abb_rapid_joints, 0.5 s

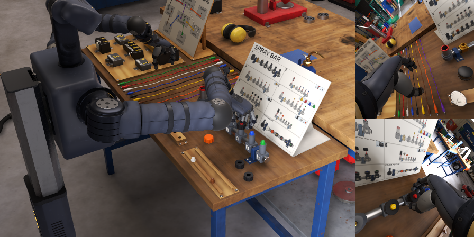R joints 80 14 -92 79 47 -98 112, 619 -79 953, 0 0 -100, 68 -73 0, 33, tips 14 21 125, 24 69 126, 6 69 126, -10 41 57, -22 41 51. L joints 93 76 -91 124 59 -73 63, 496 328 1061, 0 0 -100, -98 -18 0, 60, tips 15 -9 124, 24 -84 125, 6 -85 126, -10 -40 66, -21 -39 60. Torso joints 741. Base. Camera -232 -1348 1985, 35 76 -55, 89 -45 -5
T_ROB_R: MoveAbsJ [80.2,13.9,-92.4,78.8,47.3,-98.0,112.3], vmax, fine, tool0;
T_ROB_R: g_MoveTo 32.8;
T_ROB_R: Set_thumb [13.8,21.4,125.0];
T_ROB_R: Set_index [24.1,69.4,125.8];
T_ROB_R: Set_middle [5.8,68.9,126.1];
T_ROB_R: Set_ring [-9.8,41.4,56.8];
T_ROB_R: Set_little [-21.9,41.5,51.1];
T_ROB_L: MoveAbsJ [93.3,76.1,-90.7,124.2,59.5,-73.0,63.2], vmax, fine, tool0;
T_ROB_L: g_MoveTo 60.4;
T_ROB_L: Set_thumb [14.7,-9.0,124.4];
T_ROB_L: Set_index [23.9,-84.0,125.4];
T_ROB_L: Set_middle [5.9,-84.6,125.5];
T_ROB_L: Set_ring [-10.3,-40.2,66.2];
T_ROB_L: Set_little [-21.2,-39.5,59.8];
Set_torso [741.1];
Set_base [0.0,0.0,0.0];

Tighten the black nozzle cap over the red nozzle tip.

T_ROB_R: MoveAbsJ [83.3,31.7,-96.7,92.3,53.2,-56.5,57.6], vmax, fine, tool0;
T_ROB_R: g_MoveTo 35.9;
T_ROB_R: Set_thumb [14.5,21.4,124.0];
T_ROB_R: Set_index [24.2,71.1,125.8];
T_ROB_R: Set_middle [5.8,71.8,125.1];
T_ROB_R: Set_ring [-9.7,40.1,60.2];
T_ROB_R: Set_little [-21.9,40.2,54.3];
T_ROB_L: MoveAbsJ [93.5,76.1,-90.7,124.2,59.6,-73.1,63.1], vmax, fine, tool0;
T_ROB_L: g_MoveTo 60.1;
T_ROB_L: Set_index [23.9,-84.2,125.4];
T_ROB_L: Set_middle [5.9,-84.7,125.5];
T_ROB_L: Set_ring [-10.3,-40.2,66.1];
T_ROB_L: Set_little [-21.7,-39.3,59.2];
Set_torso [740.1];
Set_base [-0.2,0.0,0.0];
